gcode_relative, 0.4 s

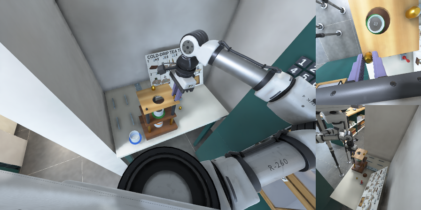R 599 -8 1040, -7 12 -99, 86 51 0, 19. Base. Head 9 54. Camera 242 12 1449, 58 10 -81, 16 -99 0

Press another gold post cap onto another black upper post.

G91 G1 X1.1 Y-0.3 Z-9.9 A0.0 B0.0 C0.0 S0.0
